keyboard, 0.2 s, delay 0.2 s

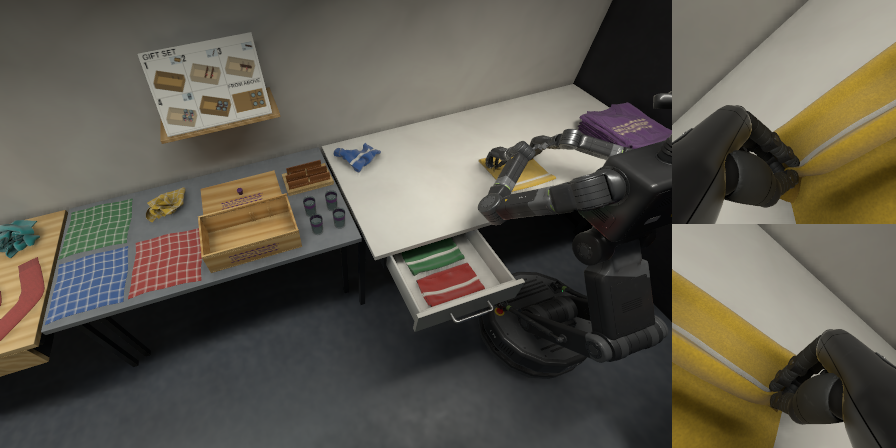R 877 1165 1369, -4 99 13, -30 -14 94, 0, tips 14 41 125, 22 54 127, 4 54 126, -13 51 122, -29 53 110. L 689 1165 1308, -4 99 13, 30 13 -94, 0, tips 15 -40 124, 23 -54 127, 3 -52 125, -13 -51 122, -28 -53 110. Base. Camera 2004, -4 76 64, 100 6 0

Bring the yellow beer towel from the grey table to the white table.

R> d1 s2 z41 thumb 0 -1 0 index 0 2 0 middle 0 3 0 ring 1 0 -1 little 0 2 -1 L> d1 s2 k1 z40 thumb 0 1 0 index 0 -2 -1 middle 0 -4 -1 ring 1 0 -1 little 1 0 0
